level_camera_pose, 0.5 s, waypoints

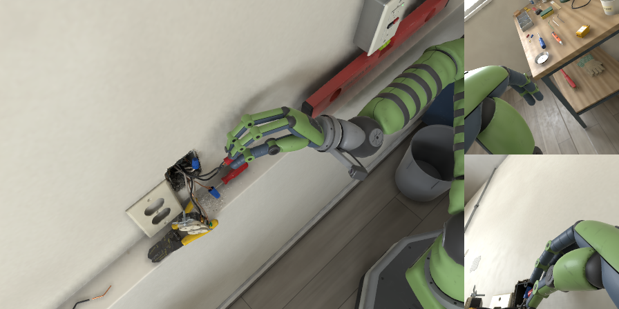R -28 577 285, -92 11 -38, -21 -95 23, 15, tips 15 26 146, 23 57 143, 6 56 144. L 221 562 -234, 0 100 0, 75 0 66, 118, tips 15 27 141, 23 -110 144, 6 -110 144. Camera 688, -6 89 45, 100 6 0
R493644321408511462479405523015t500500500i500500500m500500500 L555640192500600500575500566118t500500500i500500500m500500500

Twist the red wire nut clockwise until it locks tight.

R493644321406518472469423555000t501509500i499494499m500495499
